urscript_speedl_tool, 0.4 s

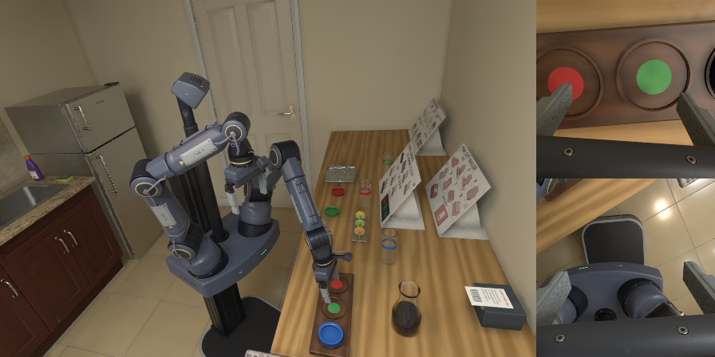R -119 486 775, 0 100 0, -65 0 -76, 110. L 108 913 796, 16 98 -9, -42 -1 -91, 102. Base. Camera 991, -6 48 88, 99 13 0

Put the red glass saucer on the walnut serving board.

speedl(in_tool([0.000, -0.001, 0.000, 0.00, 0.00, 0.00]), a=5) # right
rq_move(0) # right
speedl(in_tool([-0.043, -0.236, -0.029, 0.01, -0.07, -0.15]), a=5) # left
rq_move(18) # left
set_base([0.000, 0.000, 0.000])
